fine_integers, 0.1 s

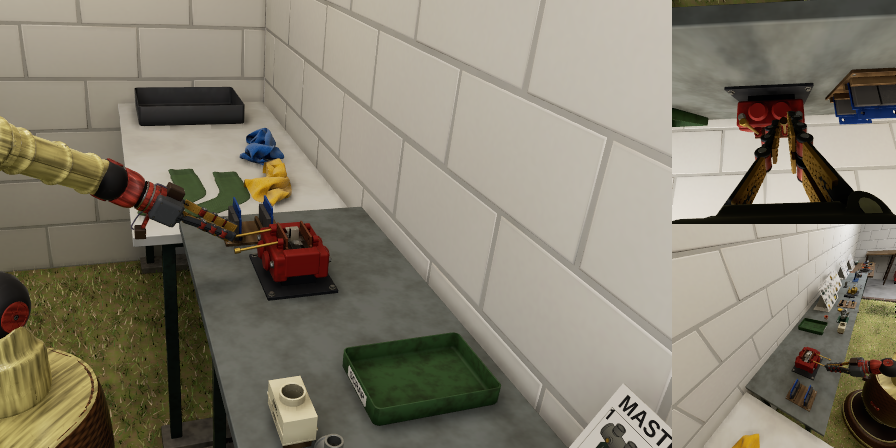R 479 -207 107, 55 -67 -50, 78 63 0, 10. Base. Camera -655 -839 757, 86 29 -43, 35 -93 7
47899,-20672,10678,9225,19315,-5287,1028,0,0,0

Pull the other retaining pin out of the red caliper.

47922,-20627,10576,9180,19260,-5332,2644,12,-13,-1
